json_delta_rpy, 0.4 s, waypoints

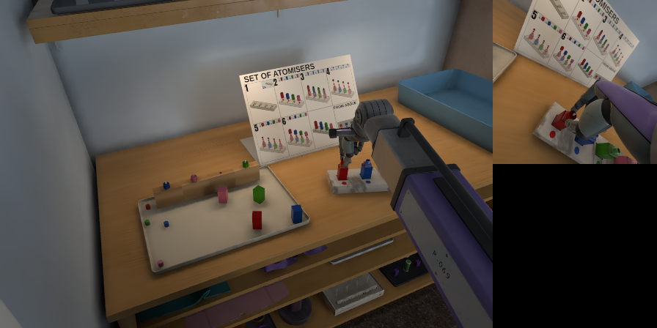R 616 -404 892, 0 0 -100, 76 -64 0, 1, tips 14 34 123, 16 63 122, 5 38 89, -9 33 81, -18 34 72. Base. Camera 170 331 1466, 63 -52 -57, -66 -75 -5

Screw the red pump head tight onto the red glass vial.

{"arm": {"position": {"x": 0.0, "y": 0.0, "z": 0.3}, "grip": 0.09, "thumb": {"thumb_x": -2.0, "thumb_y": -4.1, "thumb_z": -0.4}, "index": {"index_x": 2.1, "index_y": 4.9, "index_z": 0.0}, "middle": {"middle_x": 0.0, "middle_y": -0.1, "middle_z": 0.0}, "ring": {"ring_x": 0.0, "ring_y": 0.1, "ring_z": -0.1}, "little": {"little_x": 0.2, "little_y": -0.4, "little_z": -0.3}}, "base": {"forward": -0.1, "left": 0.0, "turn_left": 0.0}}
